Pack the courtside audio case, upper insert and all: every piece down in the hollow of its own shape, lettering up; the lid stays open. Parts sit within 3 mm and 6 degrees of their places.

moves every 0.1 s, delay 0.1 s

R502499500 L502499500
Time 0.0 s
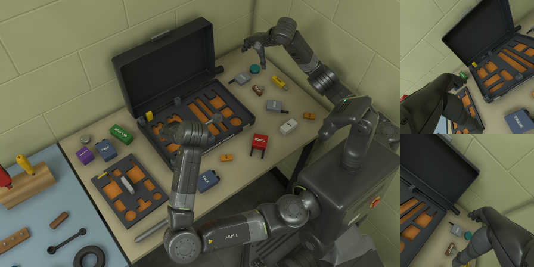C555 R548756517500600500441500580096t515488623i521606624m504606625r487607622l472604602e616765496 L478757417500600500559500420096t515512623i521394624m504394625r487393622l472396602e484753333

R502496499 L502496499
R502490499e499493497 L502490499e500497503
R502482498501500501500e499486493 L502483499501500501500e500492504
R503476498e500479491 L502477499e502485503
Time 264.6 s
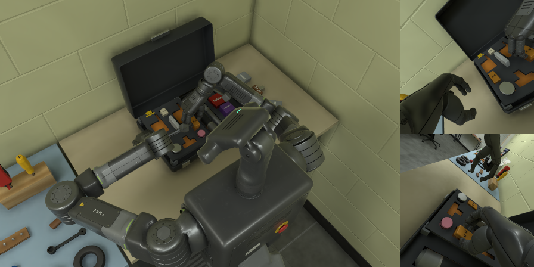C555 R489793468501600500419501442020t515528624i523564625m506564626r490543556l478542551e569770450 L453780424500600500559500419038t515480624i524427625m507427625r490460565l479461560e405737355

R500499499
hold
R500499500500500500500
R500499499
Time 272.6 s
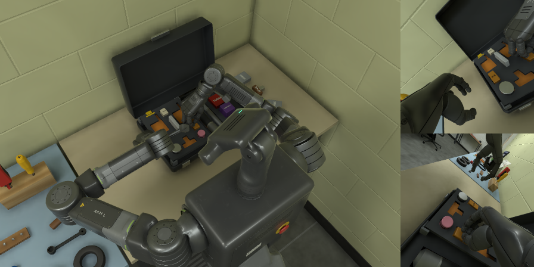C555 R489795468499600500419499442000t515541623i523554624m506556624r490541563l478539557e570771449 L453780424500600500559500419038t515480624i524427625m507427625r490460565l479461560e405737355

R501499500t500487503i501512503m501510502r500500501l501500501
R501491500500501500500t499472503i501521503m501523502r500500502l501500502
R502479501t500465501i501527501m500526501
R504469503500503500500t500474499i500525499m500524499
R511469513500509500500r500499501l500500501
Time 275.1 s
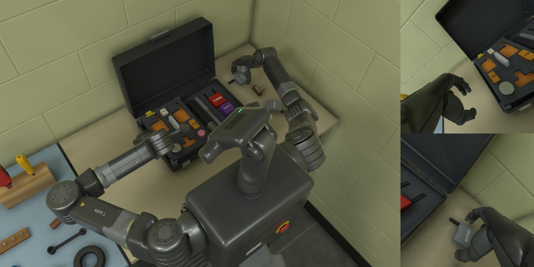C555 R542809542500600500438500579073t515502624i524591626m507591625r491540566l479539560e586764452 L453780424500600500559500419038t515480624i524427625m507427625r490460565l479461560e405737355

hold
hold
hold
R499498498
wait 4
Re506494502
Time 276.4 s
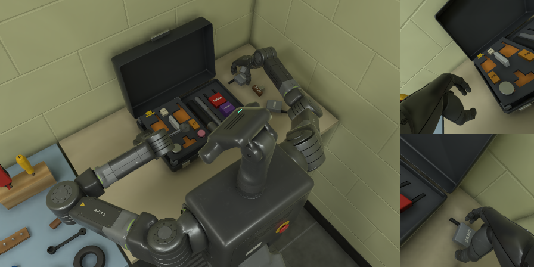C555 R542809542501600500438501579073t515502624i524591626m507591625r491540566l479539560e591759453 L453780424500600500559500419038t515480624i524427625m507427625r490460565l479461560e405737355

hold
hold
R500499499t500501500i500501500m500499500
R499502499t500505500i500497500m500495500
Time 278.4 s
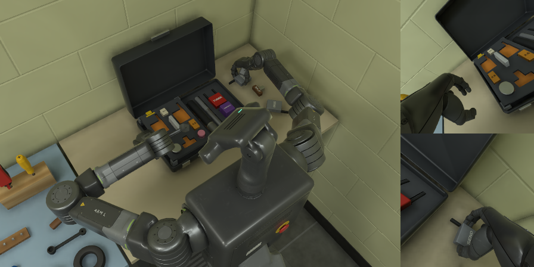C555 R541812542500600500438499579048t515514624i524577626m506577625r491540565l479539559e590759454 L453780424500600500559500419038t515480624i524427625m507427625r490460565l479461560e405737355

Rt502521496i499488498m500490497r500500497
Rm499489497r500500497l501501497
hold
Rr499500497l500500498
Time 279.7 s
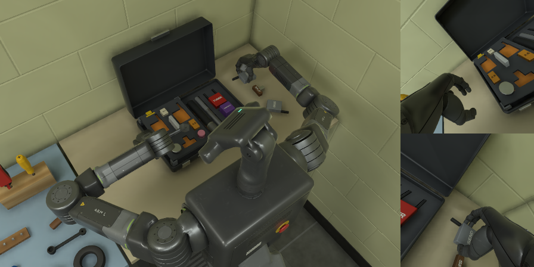C555 R545797530500600501456499590046t515515624i524576625m506576625r490542556l478541551e608755447 L454780424500600500559500419038t515480624i524427625m507427625r490460565l479461560e405737355

R465485449499530499500r500502500
R449493456499531500500
R441497463500532500500
R437498468500532500500
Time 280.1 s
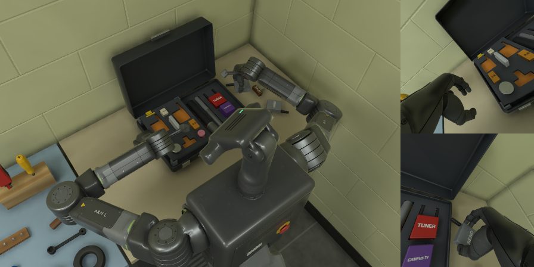C555 R531792511500600500496500600046t515515624i524576625m506576625r490543556l478542551e595764449 L453780424500600500559500420038t515480624i524427625m507427625r490460565l479461560e405737355

R436498471500532500500
R447497477500526500500
R463497483500517499500
R477498488500511499500e469497502
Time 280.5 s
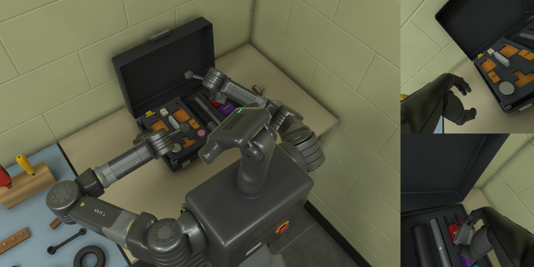C555 R508791501500600501536499593046t515515624i524576625m506576625r490543556l478542551e567770450 L453780424500600500559500420038t515480624i524427625m507427625r490460565l479461560e405737355

R479499490499509500500e478489507
R478498491499509501500e487469521
R480499492500510500500e490458526
R478499490500513500500e483454524
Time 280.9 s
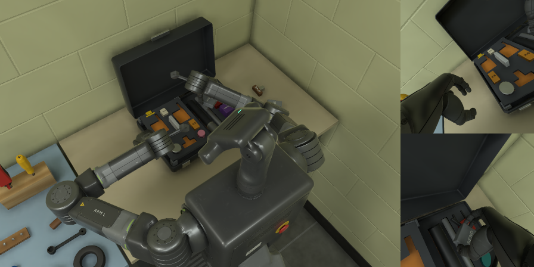C555 R499791497500600500548500588046t515515624i524576625m506576625r490543556l478542551e560760457 L453780424500600500559500419038t515480624i524427625m507427625r490460565l479461560e405737355

R469500484499517500500e466453517
R460498479499520500500e451456508
R459497477500522500500e445461499
R460498476500521500500t500521497m500490498e445470490
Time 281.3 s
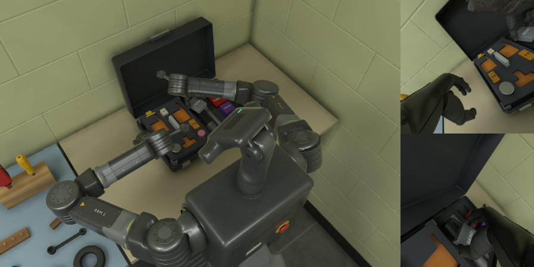C555 R485792490501600499568500573046t515515624i524576625m506576625r490543556l478542551e542742460 L453780424500600500559500420038t515480624i524427625m507427625r490460565l479461560e405737355

R471497481500517501500e458480489
R484498487500510501500e476489492
R495499494500504500500
hold
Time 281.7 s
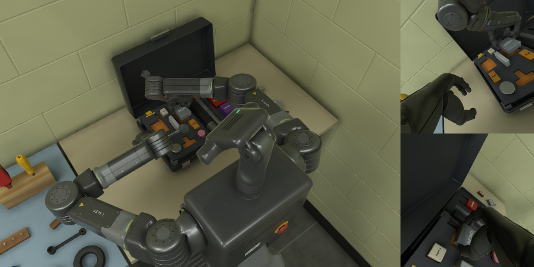C555 R475792484501600500582500558046t514514624i524576625m506576625r490543556l478542551e531737457 L453780424500600500559500419038t515480624i524427625m507427625r490460565l479461560e405737355

hold
Rt502522496m500490497
hold
R501498499
hold
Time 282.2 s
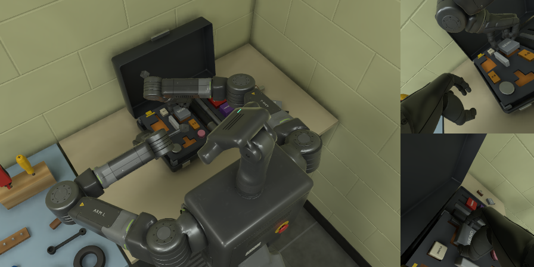C555 R475792483501600500582500558046t514514624i524576625m507576625r490543556l478542551e531737457 L453780424500600500559500419038t515480624i524427625m507427625r490460565l479461560e405737355

R501501500
R501505501500501500500e499499499
R502506500e499500499
Re499498500
hold
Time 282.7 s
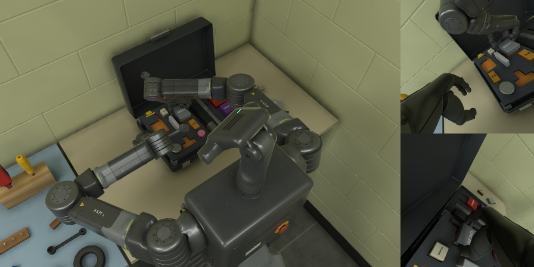C555 R475794484501600500582499557046t514514624i524576625m507576625r490543556l478542551e530737457 L453780424500600500559500419038t515480624i524427625m507427625r490460565l479461560e405737355

Rt503522496
hold
hold
hold
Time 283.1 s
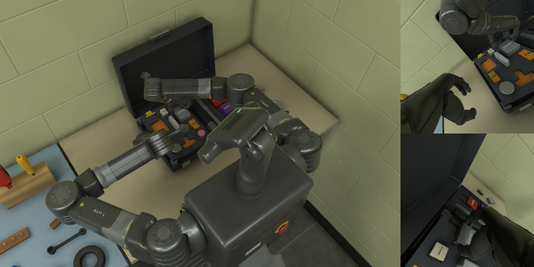C555 R475794484501600500582499557046t515514624i524576625m507576625r490543556l478542551e530736457 L453780424500600500559500419038t515480624i524427625m507427625r490460565l479461560e405737355

hold
R501499500
hold
R502499500
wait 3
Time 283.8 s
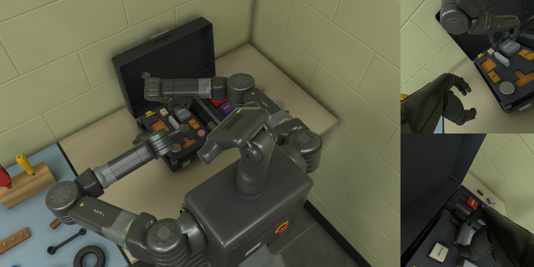C555 R475794484501600500582500557046t515514624i524576625m507576625r490543556l478542551e531736457 L453780424500600500559500419038t515480624i524427625m507427625r490460565l479461560e405737355

R500499499
R500501498
R501503498e500498500
R501504498e500497500
R501504499e499496500
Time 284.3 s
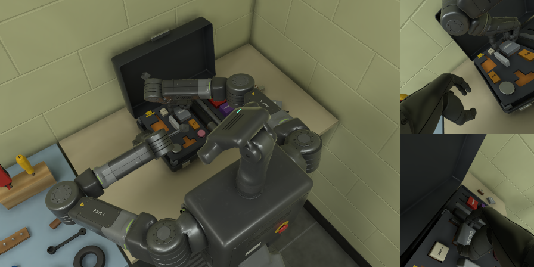C555 R475795484501600500582500557046t515514624i524576625m507576625r490543556l478542551e530736457 L453780424500600500559500419038t515480624i524427625m507427625r490460565l479461560e405737355

R501504500
R501503500
R501501499
hold
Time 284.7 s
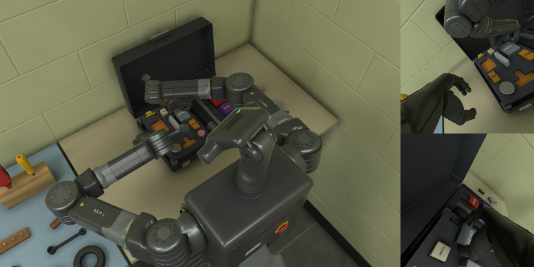C555 R475797484501600500582500557046t515514624i524576625m507576625r490543556l478542551e530736457 L453780424500600500559500419038t515480624i524427625m507427625r490460565l479461560e405737355

hold
Rt502521496
R501500500t501510499i499495499m500496499
Rt500499500i500501500m500500501
R501500499m500501500
Rt500499500i500502500m500502500
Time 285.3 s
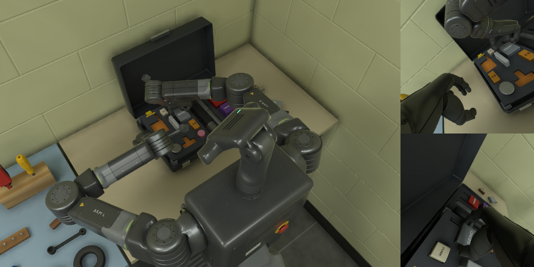C555 R475797484501600500582500557049t515512624i524577625m507576625r490543556l478542551e530736457 L453780424500600500559500419038t515480624i524427625m507427625r490460565l479461560e405737355

R501499499t500499500i500502500m500503500
R501497499t500497500i500504500m500504500
R501492499t500496500i500505500m500507500r500500503l500499501
R501487500t500498500m500505500r500498506l501498505e501490502
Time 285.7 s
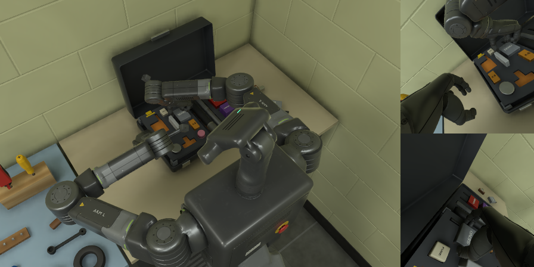C555 R475796484501600500582500557057t515510624i524581625m507582625r490543557l478541551e530736457 L453780424500600500559500419038t515480624i524427625m507427625r490460565l479461560e405737355

R501487500t499500500m500502500r500499504l500499504e500488502
R501490500t500501500r500498505l500499503e500487502
R501494499l501498503e500493501
Rt500501500r500498503
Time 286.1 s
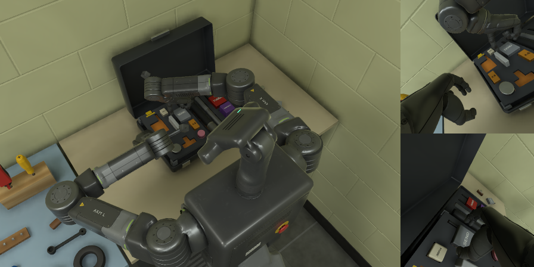C555 R475792484501600500582500557059t515510624i524583625m507584625r490541563l478540555e530732458 L453780424500600500559500419038t515480624i524427625m507427625r490460565l479461560e405737355

Rr500500502l501499502
Rr500500502
Rl500501501
R501495500500499501500t500505500i500495500m500495500l500501502
R503488500500498501500e503487504
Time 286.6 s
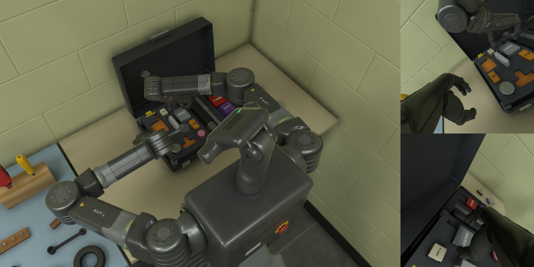C555 R475792484500600500582500557056t515511624i524582625m507583625r490540566l479539559e531731458 L453780424500600500559500419038t515480624i524427625m507427625r490460565l479461560e405737355

R511479503501492500500t500505500i500495500m500495500e516473510
R524472507501482500500t500504500i500495500m500495500e534460517
R541473514500470500500t500504500m500496500e558455521
R557481519499459500500t500501500i500499500m500499500e583465520
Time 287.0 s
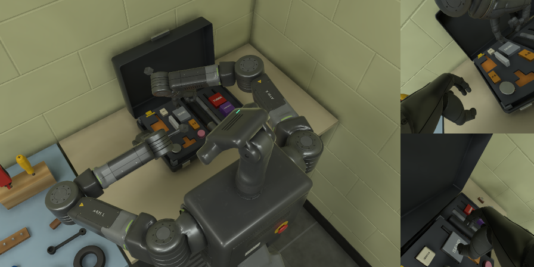C555 R484782487500600501565499576043t515517624i524575625m507576625r490540566l479539560e544716464 L453780424500600500559500419038t515480624i524427625m507427625r490460565l479461560e405737355

R562490519499456500500t500506499i499497499m500497499r500500499l500500499e596484513
R558496516500458500500t500501500i500499500m500499500r500499500l501500500
R541497512500468500500t500503500i500498500m500498500r500500499l501500500
R524499506500481500500t500499500i500501500m500501500r500500501l500500501
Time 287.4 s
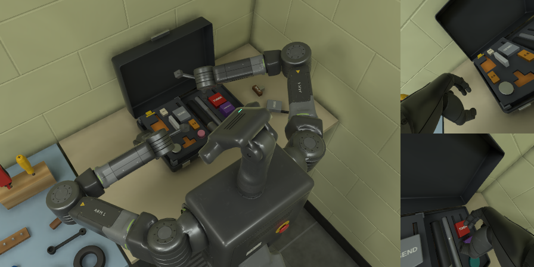C555 R505780494500600500519500598039t515520624i524574625m507574625r490540566l479539559e573712467 L454780424500600500559500419038t515480624i524427625m507427625r490460565l479461560e405737355

R509499502500492500500
R502499499500497500500i500501500
hold
hold
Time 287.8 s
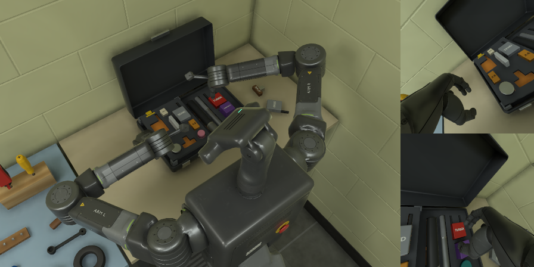C555 R509780495499600500506500600040t515519624i524574625m507575625r490540567l479539560e585713466 L453780424500600500559500420038t515480624i524427625m507427625r490460565l479461560e405737355

hold
Re500505501
Re502516500
Re503524500
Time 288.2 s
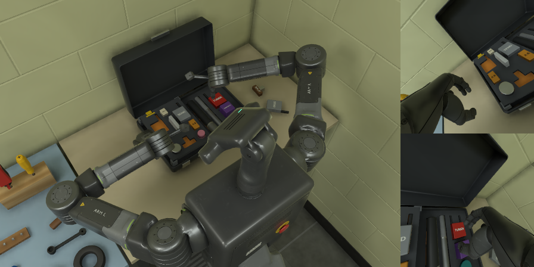C555 R509780495499600500506500600040t515519624i524574625m507575625r490540567l479539560e585715466 L453780424500600500559500419038t515480624i524427625m507427625r490460565l479461560e405737355

R500499500e504528499
Re504529498
R500499499e501527498
Re501528497
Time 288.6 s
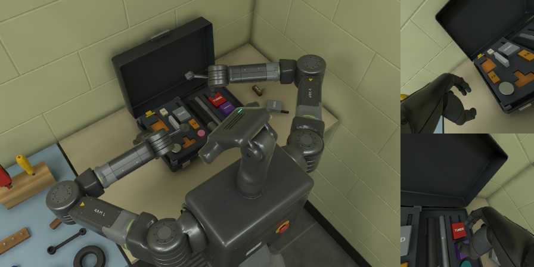C555 R509780495499600500507500600040t515519624i524574625m507575625r490540567l479539560e587726465 L453780424500600500559500419038t515480624i524427625m507427625r490460565l479461560e405737355

Re500529496
Re498528495
Re497527495
Re496527494
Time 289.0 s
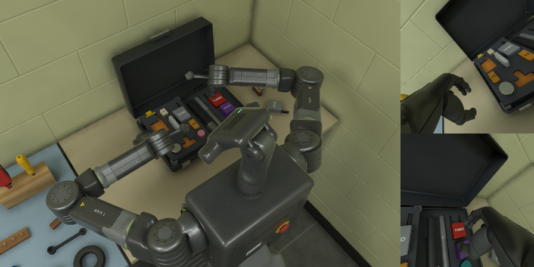C555 R509780495499600500506500600040t515519624i524574625m507575625r490540567l479539560e586738463 L453780424500600500559500419038t515480624i524427625m507427625r490460565l479461560e405737355

Re495528493
Re493528492
Re492529491
Re492525492
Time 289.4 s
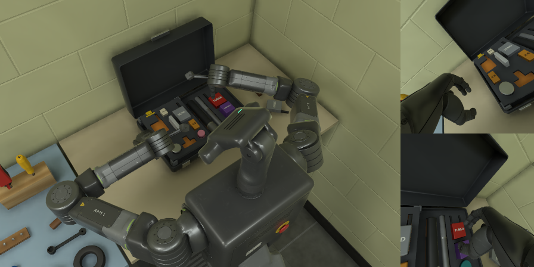C555 R509780495499600500507500600040t515519624i524574625m507575625r490540567l479539560e584749460 L453780424500600500559500419038t515480624i524427625m507427625r490460565l479461560e405737355

hold
hold
hold
R503498500501500499500
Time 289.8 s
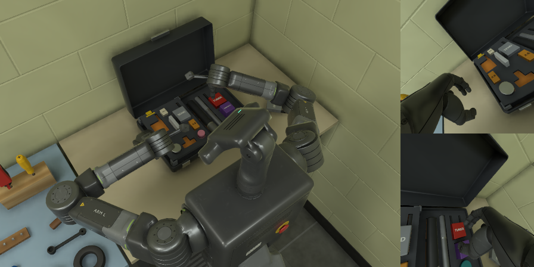C555 R509780495499600500507500600040t515519624i524574625m507575625r490540567l479539560e583753459 L453780424500600500559500419038t515480624i524427625m507427625r490460565l479461560e405737355

R509497503501498499500
R522497512500494499500
R536498520500490500500
R550499528500486500500
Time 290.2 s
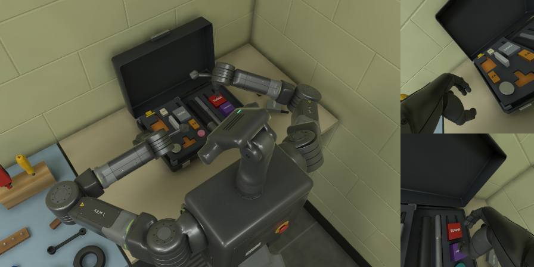C555 R517779500501600500499500600040t515519624i524574625m507575625r490540567l479539560e592750458 L453780424500600500559500419038t515480624i524427625m507427625r490460565l479461560e405737355

R557501531500484500500
R560509534500483500500
R559519534500483501500
R560531535500483501500
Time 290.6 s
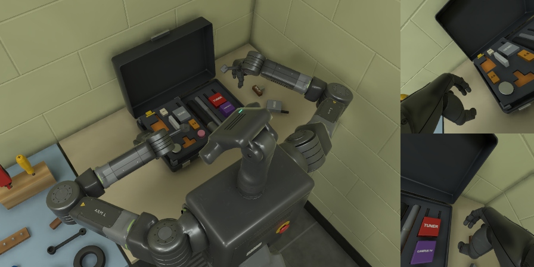C555 R541784514501600500475500597040t515519624i524574625m507575625r490540567l479539560e614741450 L454780424500600500559500419038t515480624i524427625m507427625r490460565l479461560e405737355

R559539534501483500500
R552543530501485500500
R544543525501488500500
R528534516501492500500
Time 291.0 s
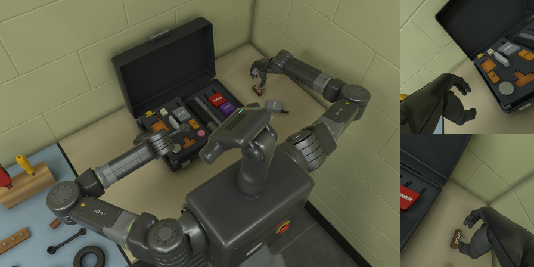C555 R562801527500600500455500590040t515519624i524574625m507575625r490540567l479539560e621738445 L454780424500600500559500419038t515480624i524427625m507427625r490460565l479461560e405737355

R514524507
R504511501
R500503499500499500500
hold
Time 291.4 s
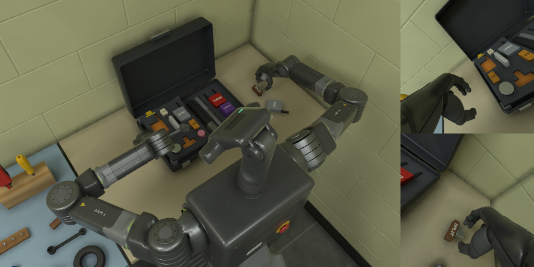C555 R566807529500600500452500588040t515519624i524574625m507575625r490540567l479539560e620740445 L453780424500600500559500419038t515480624i524427625m507427625r490460565l479461560e405737355

hold
hold
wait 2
R498498498
hold
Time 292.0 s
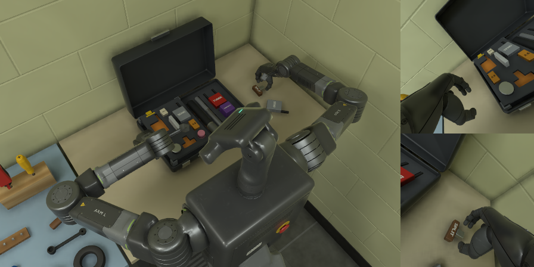C555 R566807529500600500452500588040t515519624i524574625m507575625r490540567l479539560e620740445 L453780424500600500559500419038t515480624i524427625m507427625r490460565l479461560e405737355

hold
hold
R499505499t500505500i500496500m500496500
R499511499500499500500
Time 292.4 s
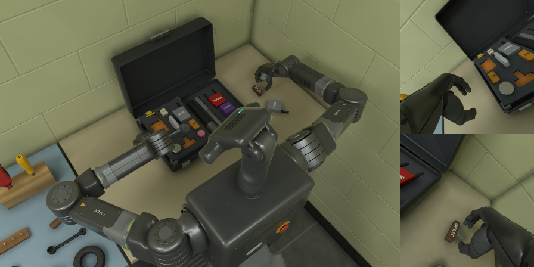C555 R566808529500600500452500588038t515520624i524574625m507574625r490540567l479539560e620741445 L453780424500600500559500419038t515480624i524427625m507427625r490460565l479461560e405737355

R499512499i500496500m500496500
R499509499t500503500i500496500m500496500
R499505499t500503500i500496500m500496500
Rt500503500i500496500m500496500
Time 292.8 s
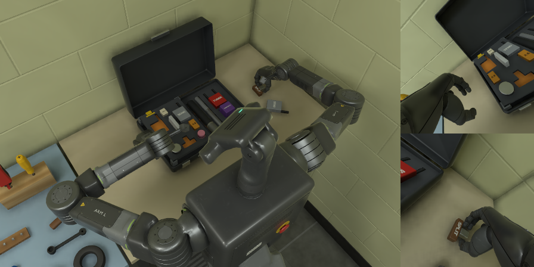C555 R565812529500600500451500587029t515525624i524569625m507569625r490540567l479539560e619743445 L453780424500600500559500419038t515480624i524427625m507427625r490460565l479461560e405737355

Rt499503500i500496500m500496500
Rt499503500i500496500m500496500
Rt500503500i500496500m500496500
Rt500504500i500496500m500496500
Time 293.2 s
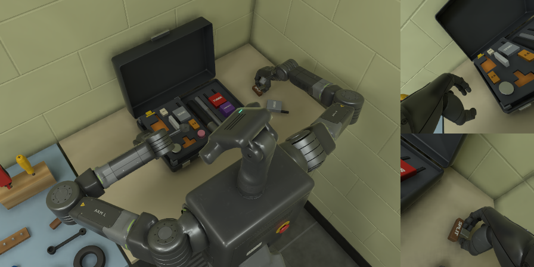C555 R565813529500600500451500587019t515529624i524563625m507563625r490540567l479539560e619743445 L453780424500600500559500419038t515480624i524427625m507427625r490460565l479461560e405737355

Rt500504500i500496500m500495500
Rt500504500i500495500m500495500
Rt500503499i500499499m500499499r500500499l500500499
Rt501511497i499496498m499497498r500500498l500500498
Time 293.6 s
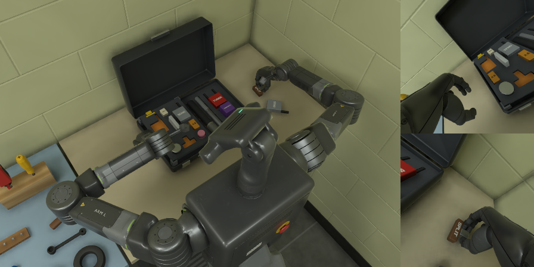C555 R565812529500600500451500587015t515530625i524560626m507560626r490540566l479539560e619743445 L453780424500600500559500419038t515480624i524427625m507427625r490460565l479461560e405737355

Rt502518494i498493497m499493496r500500497l501500497
R499494498500499500500t502519493i498491497m499491496r500500497
R497486498t502519494i498490497r500500497l501501497
R489473496500496500500t502518494r500500497
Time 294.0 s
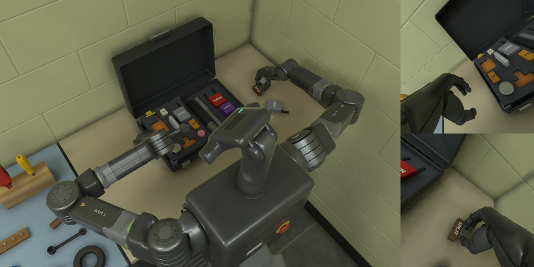C555 R565810529500600500450500587013t515533624i523561625m506561625r490540563l479539557e619742445 L454780424500600500559500419038t515480624i524427625m507427625r490460565l479461560e405737355

R476461493500490500500r500500497l500500498e500488504
R460453487500483500500r500500497l500500498e495489508
R446450481500478499500
R437452474500474500500t501518494r500501497l500501498
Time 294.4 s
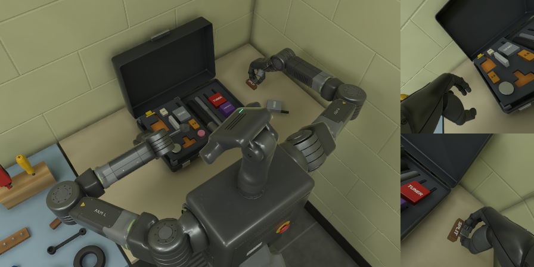C555 R551793525500600500433500574013t515533624i523560625m506560625r490540559l479540554e617739448 L454780424500600500559500419038t515480624i524427625m507427625r490460565l479461560e405737355

R435457469499471500500
R437468464499471500500
R440483461500471500500r500501499l500501498
R443494457500472500500
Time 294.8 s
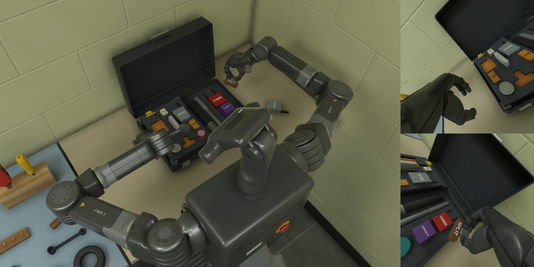C555 R525780511501600500409501541013t515533624i523560625m506560625r490541557l478541552e607742454 L453780424500600500559500419038t515480624i524427625m507427625r490460565l479461560e405737355

R446498453499472501500
R449498449499472501500r499501499
R452498447500472500500
R455499444500471500500e469508508
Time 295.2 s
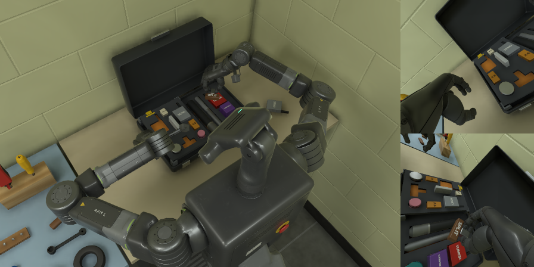C555 R504780491501600500400501502013t515533624i523560625m506560625r490542556l478541551e594747458 L453780424500600500559500419038t515480624i524427625m507427625r490460565l479461560e405737355

R458499440499471500500
R462501439499472500500
R466506438500472500500
R472513443500475500500
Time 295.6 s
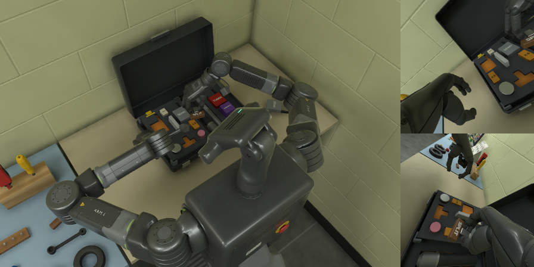C555 R489781470501600500406501467013t515533624i523560625m506560625r490542556l478541551e584750460 L453780424500600500559500419038t515480624i524427625m507427625r490460565l479461560e405737355

R479522452499480501500
R487525468499487501500
R494522483500493500500
R498514493500497500500
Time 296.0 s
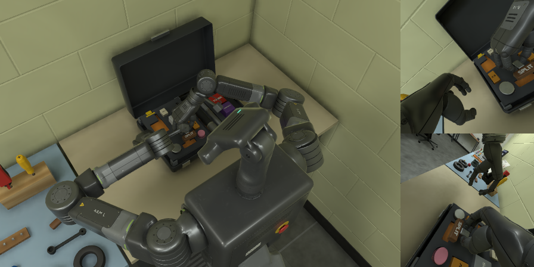C555 R481791452501600500418501443013t515533624i523560625m506560625r490542556l478541551e574757458 L453780424500600500559500419038t515480624i524427625m507427625r490460565l479461560e405737355

R500506498
hold
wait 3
R501499499
R502499500
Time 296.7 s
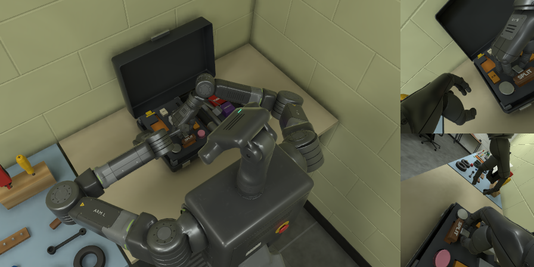C555 R481793452500600500418500443013t515533624i523560625m506560625r490542556l478541551e574758458 L453780424500600500559500419038t515480624i524427625m507427625r490460565l479461560e405737355

hold
hold
hold
R501502499
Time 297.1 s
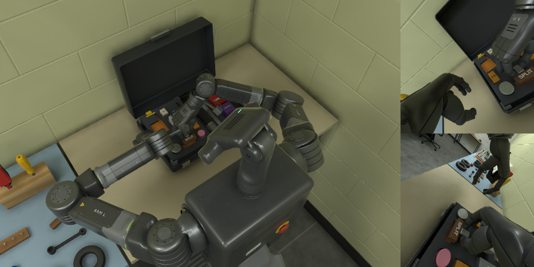C555 R481793452500600500418500443013t515533624i523560625m506560625r490542556l478541551e574758458 L453780424500600500559500419038t515480624i524427625m507427625r490460565l479461560e405737355

R501505499500501500500
R501505499t500517494r500501500
hold
hold
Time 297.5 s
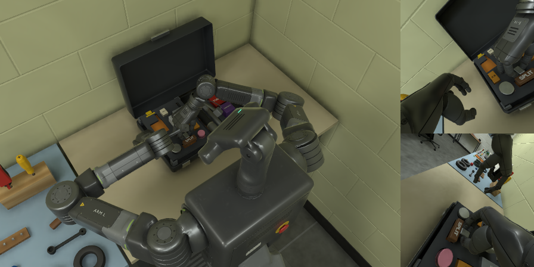C555 R482794452500600500418500443013t514532624i523560625m506560625r490543556l478541551e575759457 L453780424500600500559500419038t515480624i524427625m507427625r490460565l479461560e405737355

hold
hold
R500499499
R500501499500502500500
R500502499500503500500
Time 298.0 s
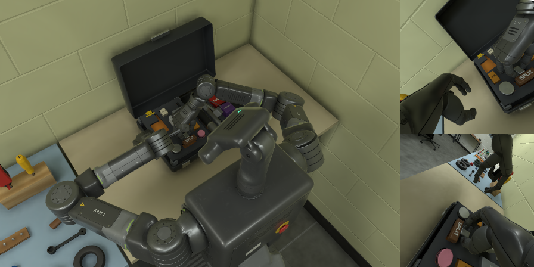C555 R482795452500600500417500444013t514532624i523560625m506560625r490543556l478541551e575759457 L453780424500600500559500419038t515480624i524427625m507427625r490460565l479461560e405737355

R500503499
R500503498
R500504498
R501503499
